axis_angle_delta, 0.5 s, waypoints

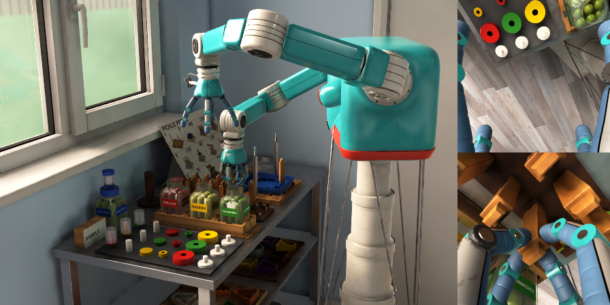R 424 -141 108, 0 0 -100, -93 36 0, 10, tips 0 -12 121, 16 0 122, 0 12 120, -15 0 122. L 479 104 369, 0 0 -100, 0 -100 0, 126, tips 0 73 123, 73 0 123, 0 -73 123, -73 0 123. Base. Camera 346 1711 732, 5 -96 -27, -100 -5 -1

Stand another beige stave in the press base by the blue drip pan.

right position: -0.9 -0.4 6.6; rotation: 0.02 0.01 -1.00 1.4; gripper: 0.0; thumb: 0.0 1.6 -1.1; index: -2.7 0.0 -1.8; middle: 0.0 -2.1 -1.5; ring: 2.9 0.0 -2.1
left position: 0.0 0.0 0.0; rotation: -0.07 -1.00 -0.04 0.1
base: 0.0 0.0 0.0
